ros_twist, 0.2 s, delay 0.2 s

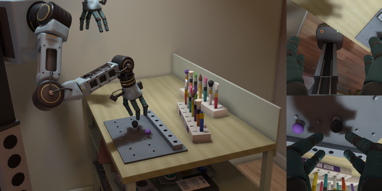R 287 -412 84, 23 -9 -97, 32 95 -1, 35, tips 18 -26 131, 19 26 131, -19 26 131, -19 -26 131. L 405 -69 390, 0 0 -100, 0 -100 0, 112, tips 19 66 131, 19 -66 131, -19 -66 131, -19 66 131. Base. Camera -635 -1209 610, 72 60 -35, 62 -78 -5

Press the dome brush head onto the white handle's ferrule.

right_twist: {linear: {x: -0.001, y: -0.001, z: -0.002}, angular: {x: 0.00, y: 0.00, z: 0.00}}
right_gripper: {position: 0.035}
right_thumb: {thumb_x: 0.000, thumb_y: 0.000, thumb_z: 0.000}
right_index: {index_x: 0.000, index_y: 0.000, index_z: 0.000}
right_middle: {middle_x: 0.000, middle_y: 0.000, middle_z: 0.000}
right_ring: {ring_x: 0.000, ring_y: 0.000, ring_z: 0.000}
left_twist: {linear: {x: 0.000, y: 0.000, z: 0.000}, angular: {x: 0.00, y: 0.00, z: 0.00}}
left_gripper: {position: 0.112}
left_thumb: {thumb_x: 0.000, thumb_y: 0.000, thumb_z: 0.000}
left_index: {index_x: 0.000, index_y: 0.000, index_z: 0.000}
left_middle: {middle_x: 0.000, middle_y: 0.000, middle_z: 0.000}
left_ring: {ring_x: 0.000, ring_y: 0.000, ring_z: 0.000}
cmd_vel: {linear: {x: 0.000, y: 0.000}, angular: {z: 0.00}}
